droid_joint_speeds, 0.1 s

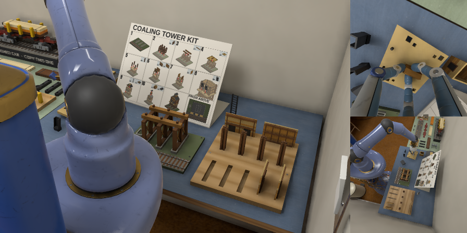R joints -47 63 -6 74 9 43 46, 474 385 26, 0 1 -100, 99 -15 0, 15, tips 0 -16 146, 14 7 147, -14 7 147. Torso joints 573. Base. Camera -407 -372 733, 76 33 -56, 41 -91 1

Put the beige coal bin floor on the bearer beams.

[0.10, -0.25, 0.01, 0.32, -0.01, -0.07, -0.11, 1.00, 0.000, 0.000, 0.000, 0.000, 0.000, 0.000, 0.000, 0.000, 0.000, 0.001, 0.000, 0.000, 0.00]
